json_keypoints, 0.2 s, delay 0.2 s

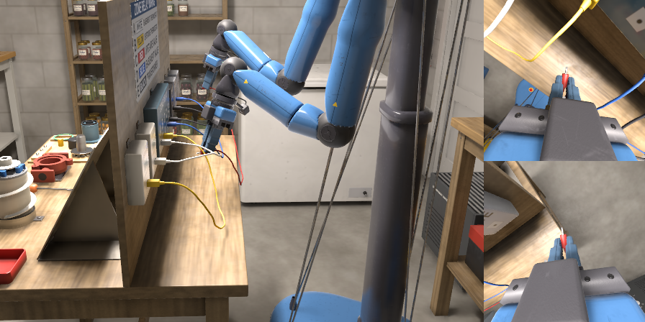R 467 -511 196, 34 -13 -93, -37 -93 0, 11. L 446 68 142, 33 17 -93, 51 -86 3, 11. Base. Camera 385 1402 601, -2 -94 -35, -100 2 1
{"right": {"points": [427.0, -494.6, 307.4, 473.2, -496.2, 195.6, 461.5, -525.0, 195.5]}, "left": {"points": [406.0, 48.3, 253.0, 453.6, 55.0, 141.9, 437.7, 81.8, 141.1]}, "base": [0.0, 0.0, 0.000]}

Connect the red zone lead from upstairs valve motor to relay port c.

{"right": {"points": [449.4, -449.1, 313.1, 493.0, -444.6, 201.0, 490.2, -464.5, 200.9]}, "left": {"points": [434.0, 54.0, 288.7, 479.0, 53.0, 177.0, 474.2, 72.8, 176.7]}, "base": [0.2, 0.0, 0.000]}
